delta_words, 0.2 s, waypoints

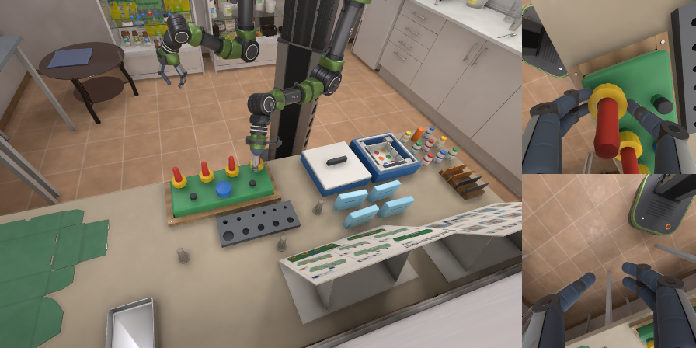R -361 602 1000, 0 100 0, 99 0 -15, 37, tips 0 -28 146, 12 27 147, -12 26 147. L 12 716 634, 0 100 1, -14 1 -99, 43, tips 0 30 145, 12 -30 147, -12 -31 147. Base. Camera 814, 3 78 63, 100 -4 0

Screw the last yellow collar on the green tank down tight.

R right 0 tipaway 0 open 1t500499500i500500500m500500500 L right 0 cw 25 tipleft 1 close 14t500496499i500503499m500503499 B500500500
